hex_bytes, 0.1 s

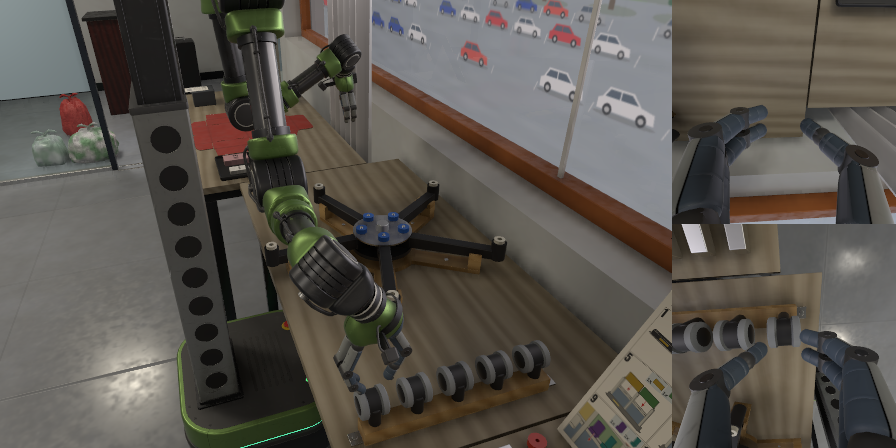R 41 611 567, 0 100 0, -94 0 -33, 36, tips 0 -27 146, 12 26 146, -12 27 146. L 23 518 1609, 9 99 8, -21 -6 98, 36, tips 0 27 145, 12 -26 146, -12 -27 147. Base. Camera 740, -2 50 86, 100 3 0

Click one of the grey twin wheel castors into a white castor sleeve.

7FC80C8657FC7FE81DABB8007CC7FF80083C7FF800836800800800800800800800B63800800800800800800800800800800800800
